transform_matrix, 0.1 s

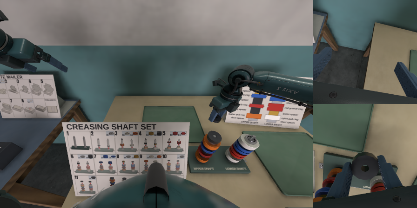R 442 -277 990, 2 2 -100, 42 -91 0, 44. L 502 409 1197, 62 0 -79, 0 -100 0, 110. Base. Head 0 41. Camera 113 0 1360, 75 0 -66, 0 -100 0
right matrix: 0.907 0.420 0.024 0.442 0.419 -0.908 0.016 -0.277 0.028 -0.005 -1.000 0.990; gripper: 0.044
left matrix: 0.788 -0.003 0.615 0.502 -0.004 -1.000 0.000 0.409 0.615 -0.002 -0.788 1.197; gripper: 0.110
base: 0.000 0.000 0.000
head: -0.001 0.721

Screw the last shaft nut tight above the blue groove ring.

right matrix: 0.826 0.564 0.021 0.431 0.563 -0.826 0.019 -0.289 0.028 -0.004 -1.000 1.006; gripper: 0.034
left matrix: 0.789 -0.003 0.615 0.502 -0.004 -1.000 0.000 0.409 0.615 -0.003 -0.789 1.197
